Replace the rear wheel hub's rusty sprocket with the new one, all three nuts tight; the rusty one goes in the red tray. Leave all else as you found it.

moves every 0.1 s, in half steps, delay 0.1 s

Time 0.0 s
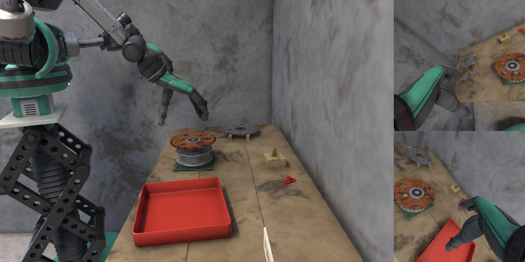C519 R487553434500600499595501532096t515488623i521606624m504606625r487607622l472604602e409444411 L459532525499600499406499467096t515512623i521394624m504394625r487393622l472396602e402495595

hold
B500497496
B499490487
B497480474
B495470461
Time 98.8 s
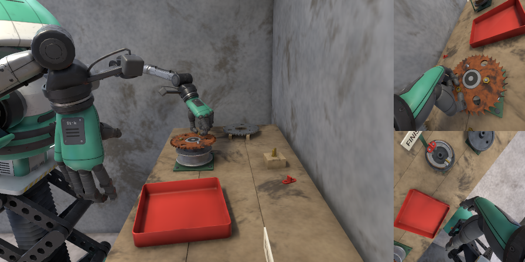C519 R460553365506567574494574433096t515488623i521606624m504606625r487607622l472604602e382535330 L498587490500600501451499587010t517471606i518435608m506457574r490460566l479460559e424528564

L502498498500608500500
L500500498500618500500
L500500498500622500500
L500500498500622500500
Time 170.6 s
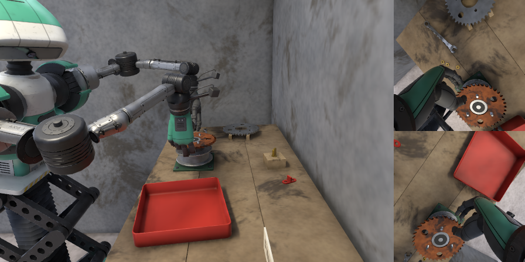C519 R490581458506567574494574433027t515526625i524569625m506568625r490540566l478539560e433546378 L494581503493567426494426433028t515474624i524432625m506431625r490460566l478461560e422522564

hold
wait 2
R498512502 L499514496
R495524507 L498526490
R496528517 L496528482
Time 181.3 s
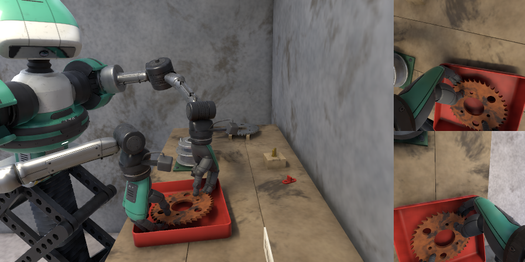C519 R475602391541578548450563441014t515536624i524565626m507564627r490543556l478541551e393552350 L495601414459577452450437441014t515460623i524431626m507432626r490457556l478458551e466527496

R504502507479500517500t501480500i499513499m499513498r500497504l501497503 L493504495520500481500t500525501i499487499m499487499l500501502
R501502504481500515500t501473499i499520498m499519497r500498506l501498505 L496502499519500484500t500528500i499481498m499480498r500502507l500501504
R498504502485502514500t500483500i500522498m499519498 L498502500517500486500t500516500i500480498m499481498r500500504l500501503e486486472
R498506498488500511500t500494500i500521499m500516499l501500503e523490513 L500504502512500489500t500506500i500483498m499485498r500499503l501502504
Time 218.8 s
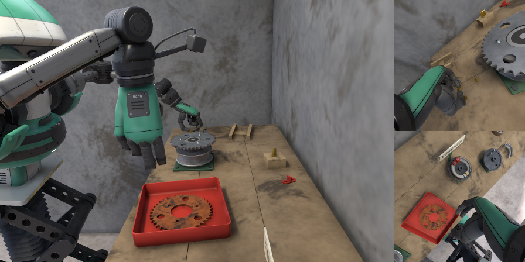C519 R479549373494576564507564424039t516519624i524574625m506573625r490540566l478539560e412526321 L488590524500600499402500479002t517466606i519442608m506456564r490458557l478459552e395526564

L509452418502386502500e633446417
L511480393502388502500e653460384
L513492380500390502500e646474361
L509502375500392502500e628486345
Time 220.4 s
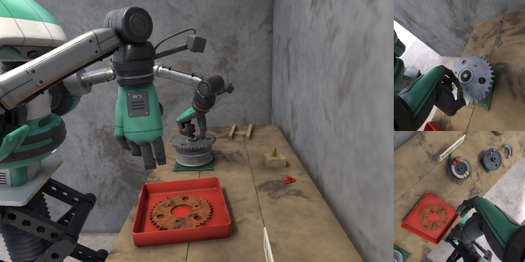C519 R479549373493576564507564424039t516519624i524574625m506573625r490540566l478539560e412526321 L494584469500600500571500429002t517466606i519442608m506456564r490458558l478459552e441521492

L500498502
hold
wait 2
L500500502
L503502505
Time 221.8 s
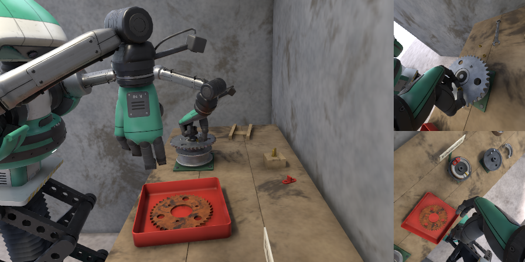C519 R479549373494576564507564424039t516519624i524574625m506573625r490540566l478539560e412526321 L496586471500600500571500429002t517466606i519442608m506456564r490458558l478459552e442524492

hold
L500500500
hold
hold
hold
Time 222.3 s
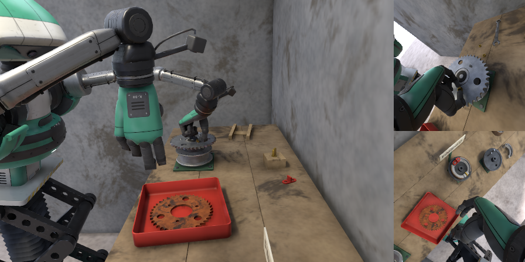C519 R479549373493576564507564424039t516519624i524574625m506573625r490540566l478539560e412526321 L496586471500600500571500429002t517466606i519442608m506456564r490458558l478459552e442524492

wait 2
L498502500500510500500t501496498i501505497
L497504503500524500500t501494498i501506497m500500499r500499499
L497504503500544500500l500500499
L497504505500562500500
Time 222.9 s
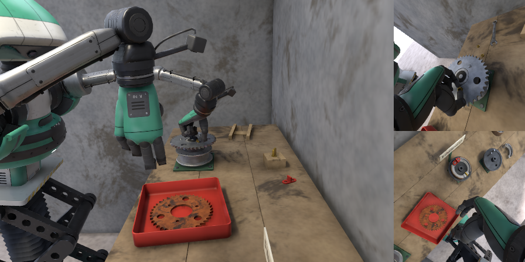C519 R479549373494576564507565424039t516519624i524574625m506573625r490540566l478539560e412526321 L495586471500600500563500422002t518466606i519443608m506456564r490457557l478459552e442522495

L499504504500586502500i501506497m500499499r500500499
L499504504500606502500
L499504506502616502500
L499504506502618502500
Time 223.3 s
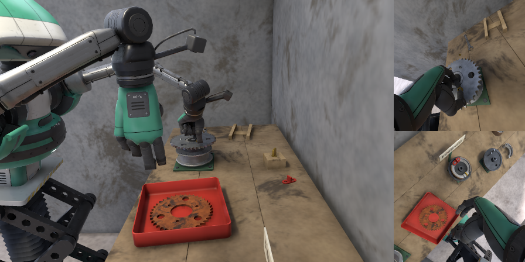C519 R479549373493576564507565424039t516519624i524574625m506573625r490540566l478539560e412526321 L496586471500600500505500400003t518466606i518443608m506455563r490457556l478459551e439514506

L501504506502618502500e469462583
L501506504500618502500
L501506504500620502500e459478591
L501506504500620502500
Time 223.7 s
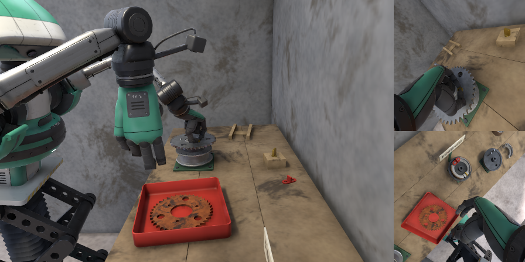C519 R479549373494576564507565424039t516519624i524574625m506573625r490540566l478539560e412526321 L496586471500600500431500428003t519466606i518443608m506455563r490457556l478459551e433508522

L500506502500618500500e453506592
L500506502500616500500e455514582
L500506500500608500500
L500506500500600500500
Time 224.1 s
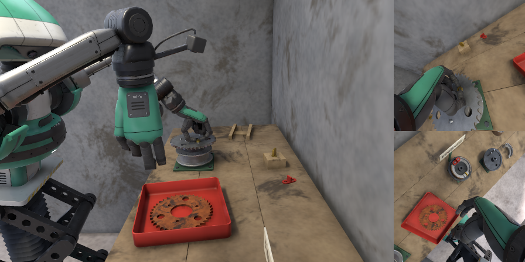C519 R479549373493576564507565424039t516519624i524574625m506573625r490540566l478539560e412527321 L497586472500600500400500500003t519466606i518442608m506455563r490457556l478459551e424510539

L500506500498592500500e478522538
L500504500498584500500
L500504498500578498500
L499504496500580498500e506576519
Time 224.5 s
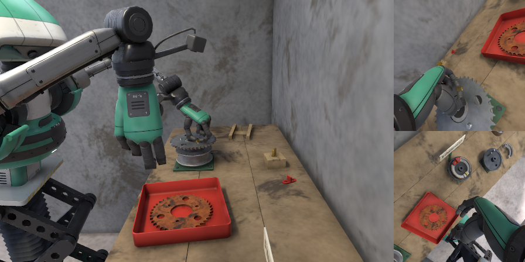C519 R479549373494576564507565424039t516519624i524574625m506573625r490540566l478539560e412526321 L497587471500600500418499558002t518466606i518442608m506455563r490457556l478459551e421515545

L499502496500586500500e516602509
L499502496498590500500e523608493
L498502498498598500500
L498502498500610500500
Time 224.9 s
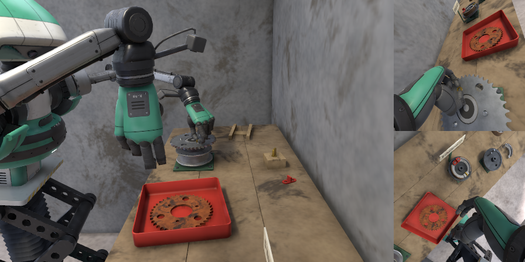C519 R479549374494576564507564424039t516519624i524574625m506573625r490540566l478539560e412526321 L497587471500600501457499590003t518466606i518442608m506455563r490457556l478459551e424530545

L498502498500618500500
L498502498500618500500
L496502499500606500500e552498394
L496502499500588500500
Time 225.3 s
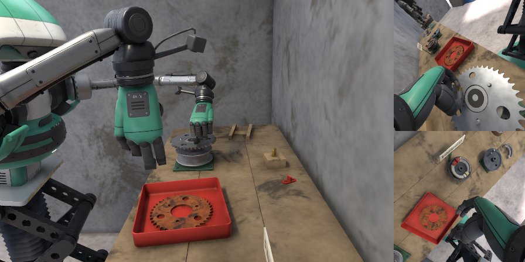C519 R479549373494576564507564424039t516519624i524574625m506573625r490540566l478539560e412526321 L497587471500600500532500595003t518466606i518442608m506455563r490457556l478459551e435537530

L496502499500556500500
L498502500500526500500
hold
hold
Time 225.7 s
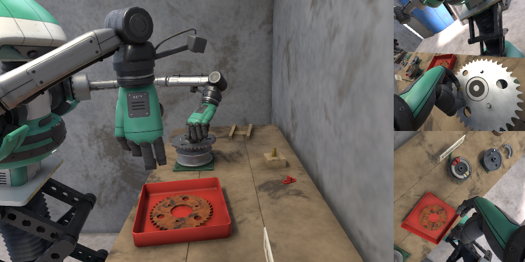C519 R479549373493576564507564424039t516519624i524574625m506573625r490540566l478539560e412526321 L496587471500600499569500573003t518466606i518443608m506455563r490457556l478459551e440536516

hold
L498500502502498502500t501496499i501504498
L498498502500492502500t500499500i500501500
L500498502500474500500t500501500i500499500e490494531
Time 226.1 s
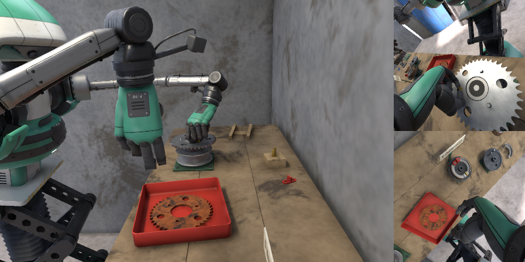C519 R479549373493576564506565424039t516519624i524574625m506573625r490540566l478539560e412526321 L496587471500600500567500574003t518466607i519443608m506455563r490457556l478459551e440536516

L500498502500452500500t500502500i500498500
L498500502500420500500t500503501i500498500
L500500502498394500500t500503500i499497500e446498610
L501498504498380498500t500504500i499496500
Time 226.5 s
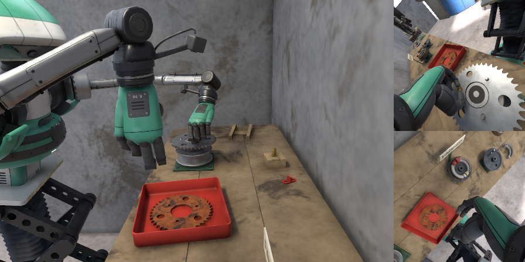C519 R479549373493576564507565424039t516519624i524574625m506573625r490540566l478539560e412526321 L497587471500600501523499597007t517469607i518440608m506455563r490457556l478459551e433536532

L498498502498378498500t500502499
L498498500498390498500i500497500m500501502r500501501l500501501e445460567
L498498500498404498500t500499500m500501505r500501504l501502503
L500498500498412498500m500500506l501502505e472442523
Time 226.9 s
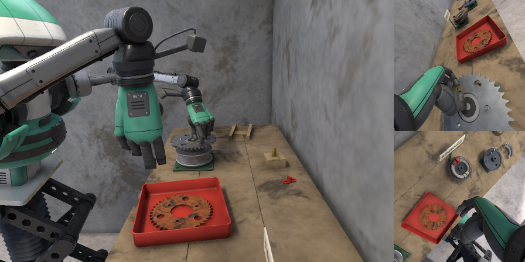C519 R479549373493576564507565424039t516519624i524574625m506573625r490540566l478539560e412526321 L497587471500600501449499586011t517471606i518436608m506456565r490458558l478460552e423529546

L498500500498414500500m500500506r500501507
L498498500500414500500m500500506r500501505e496472499
L498498500500410500500m500501505r500501505l500500502
L498498500500402500500r500500502
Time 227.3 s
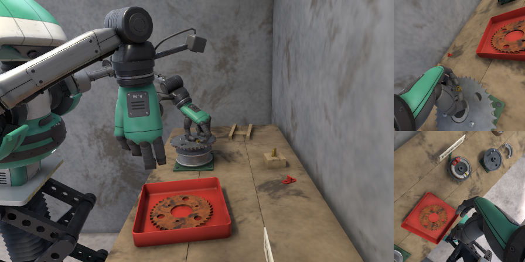C519 R479549373494576564507564424039t516519624i524574625m506573625r490540566l478539560e412526321 L496587471500600500409500542010t518471607i518435608m506456573r490460564l479461556e421522547

L498500500500396500500r500500502l500500502
L500498500500386500500
L500498500502380500500l501500502e556492420
L498498500502376500500
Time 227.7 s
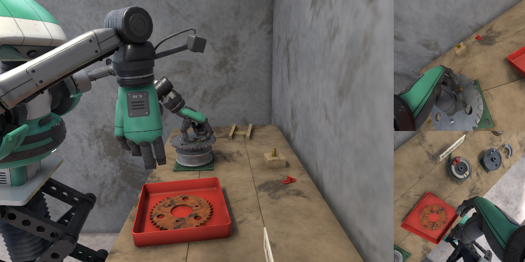C519 R479549373493577564507564424039t516519624i524574625m506573625r490540566l478539560e412526321 L496587471500600499405499467010t518471607i518435608m506456574r490460566l478461559e429520536

L498498498502376500500e552500402
L495500497500376502500
L495500497500376502500e539500391
L495500497500376502500e530502395
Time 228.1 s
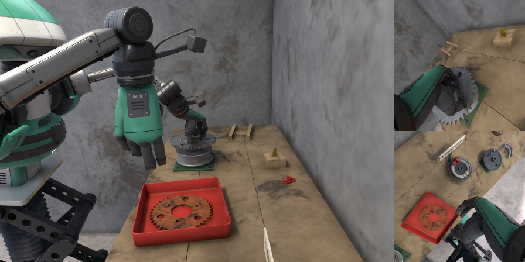C519 R479549373494577564506564424039t516519624i524574625m506573625r490540566l478539560e412526321 L496587471501600499463499407010t518471607i518435608m506456574r490460566l479461559e439521517

L497496497500380502500e523506401
L497500497500396502500e513510419
L498500498500418502500e505502438
L498498500500452500500
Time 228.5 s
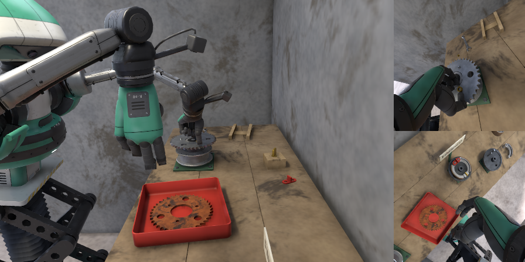C519 R479549373494576564506564424039t516519624i524574625m506573625r490540566l478539560e412526321 L495587471500600500529500404010t518471607i518435608m506456574r490460566l479461559e441522503

hold
hold
hold
hold
L500500500500510500500t500495500i500505500
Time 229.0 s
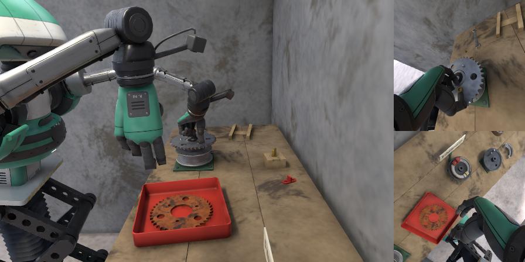C519 R479549373493576564507564424039t516519624i524574625m506573625r490540566l478539560e412526321 L495587471500600500542500409010t518471607i518435608m506456574r490460566l479461559e442522499

L500500500500518500500
L500498500500518500500i501505500
L498498500500512500500t500502500i501506500
L498500502500510500500t500503500
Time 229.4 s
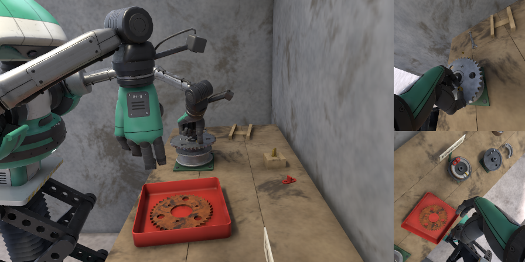C519 R479549373493576564507564424039t516519624i524574625m506573625r490540566l478539560e412526321 L495587471500600500532500405003t518467607i518440608m506456574r490460566l479461559e441521500

L500500502500516500500t500502499i500501499
L500500500500536500500t500497499i500502498r500500499l500500499e496482517
L500500500500560500500t501494497i501505496m500500497r500500497l500500498
L500500502500586500500t500493497i501507496l501500497
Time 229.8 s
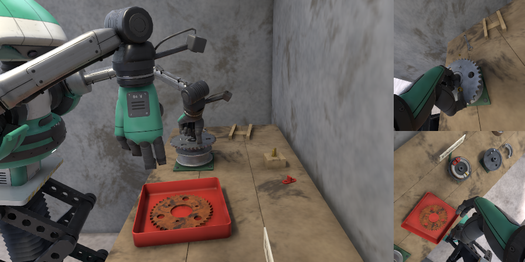C519 R479549373493576564507564424039t516519624i524574625m506573625r490540566l478539560e412526321 L495587471500600500520500402004t518469606i519442608m506456574r490460566l479461559e441519502

L500498502500604500500t500494497m500500497r500500497e478460566
L500498502502614500500t501493497i502508496m500500497r500500497l501499497
L500500502502616502500m500500497r500500497e464466580
L500500502500616502500m500500497r500500497l500500498
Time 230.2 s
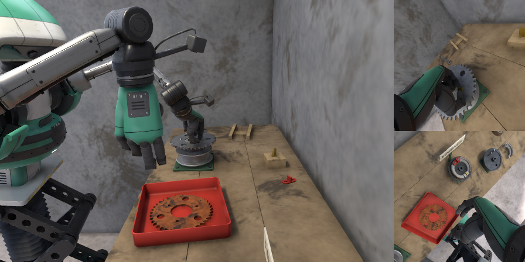C519 R479549373493576564507565424039t516519624i524574625m506573625r490540566l478539560e412526321 L496586471501600500445500417002t518466606i519442608m507456569r490460562l479460555e435511519

L502500500500616502500i501509496m500500497r500500497l500500498
L502502498500616500500e452506590
L500502498498614500500t501494497m500500497r500499497l500499498
L500502498498606500500e459516564
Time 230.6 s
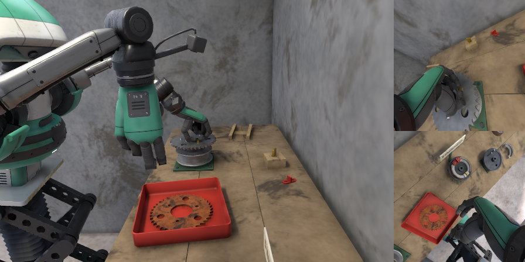C519 R479549374493576564507564424039t516519624i524574625m506573625r490540566l478539560e412526321 L497586472500600500401500483002t517466606i519442608m507456566r491460559l479460553e426511537

L498502498500596500500
L497502497500588500500m500499498r499499499l500499499
L497502497498582500500
L497502497498580500500
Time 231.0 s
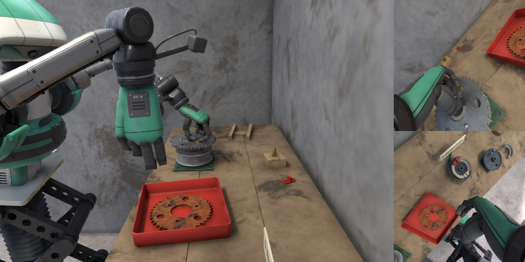C519 R479550373493576564506564424039t516519624i524574625m506573625r490540566l478539560e412526321 L497586471500600501412500547002t517465606i519442609m507456563r490459557l479459551e421516545

L497502495500582500500r500499499e510572510
L497500495500586502500e518596500
L497500497498592502500e529600481
L497502497498602502500
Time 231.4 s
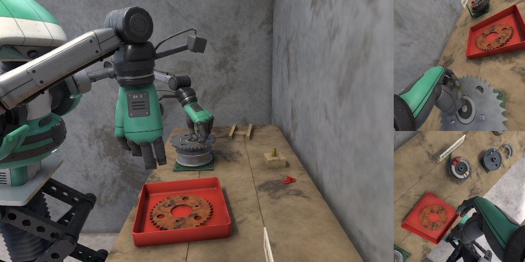C519 R479549373493576564506564424039t516519624i524574625m506573625r490540566l478539560e412526321 L497586471501600501446500584002t517466606i519442609m507455563r490458556l478459551e422527546

L497502497500612502500
L495502497500616502500
L496502499500616500500
L496502499500602500500e551492397
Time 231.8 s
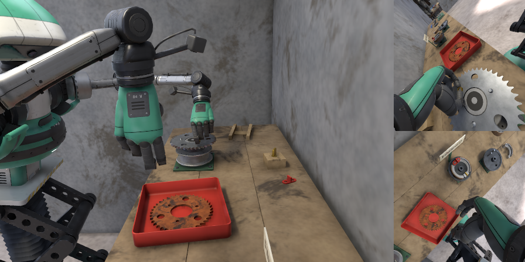C519 R479549373494576564506564424039t516519624i524574625m506573625r490540566l478539560e412526321 L497587471500600500527500596002t517466606i519442609m507455563r490458556l478459551e435538528

L496500501500582500500
L496500501502548502500
hold
L498500502502504500500
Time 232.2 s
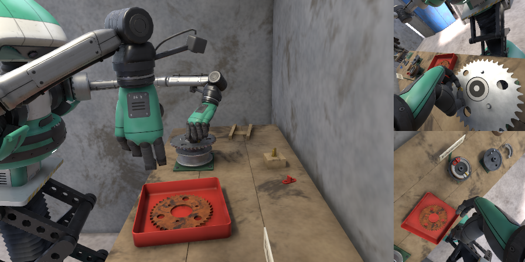C519 R479550373493576564506564424039t516519624i524574625m506573625r490540566l478539560e412526321 L497587470500600499568501574002t517466606i519443609m507455563r490458556l478459551e440536516

hold
hold
L498498500500500500500
hold
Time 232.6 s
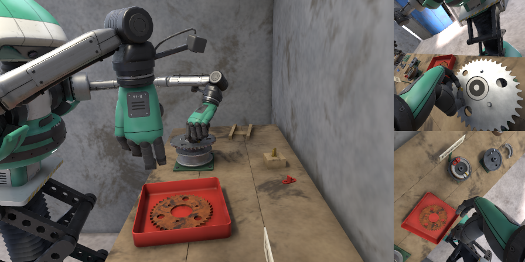C519 R479549373493576564506565424039t516519624i524574625m506573625r490540566l478539560e412526321 L497587470500600500570500572002t517466606i519443609m507455563r490458556l478459551e440536515

hold
R498498500
Lt501496498i501506496
L498500502500494500500t500499499i500501499
L498502502500486500500t500501500i500499500
L498502502502468500500t500502500i500498500
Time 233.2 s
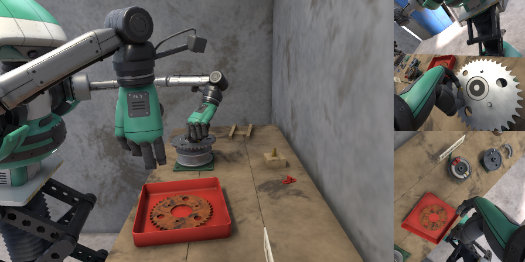C519 R479549373493576564506565424039t516519624i524574625m506573625r490540566l478539560e412526321 L497587470500600499569501572002t517466606i519443608m507455563r490458556l478459551e440536515

L500502502502444500500t500503501i500498500
L500500502500412500500t501503501i500497500e460502597
L500500502498390500500t500505500i499494500m500501503r500501502l500501501
L499498504498378500500t500502499m500501507r500503503l501503503
